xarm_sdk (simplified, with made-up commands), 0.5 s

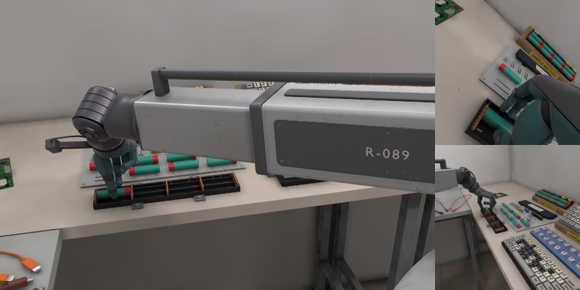R 690 335 15, -1 -2 -100, 94 -33 0, 28, tips 15 26 121, 24 69 123, 6 69 123, -9 30 74, -18 31 65. Base. Camera -117 513 494, 80 -41 -44, -47 -88 -4
arm.set_servo_cartesian([690.0, 335.1, 14.7, 180.0, 1.5, 70.7])
arm.set_gripper_position(252)
arm.move_thumb(14.6, 26.3, 121.5)
arm.move_index(23.9, 69.0, 122.8)
arm.move_middle(5.8, 68.7, 122.8)
arm.move_ring(-8.5, 30.2, 73.7)
arm.move_little(-17.7, 30.7, 65.4)
base.move(0.0, 0.0, 0.0)

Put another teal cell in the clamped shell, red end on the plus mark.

arm.set_servo_cartesian([698.2, 321.8, 32.6, 180.0, 1.5, 70.7])
arm.set_gripper_position(256)
arm.move_thumb(14.7, 26.4, 121.7)
arm.move_index(24.1, 68.8, 122.8)
arm.move_middle(5.7, 68.8, 122.7)
arm.move_ring(-8.5, 31.2, 76.8)
arm.move_little(-17.9, 31.4, 69.4)
base.move(-0.1, 0.0, 0.0)
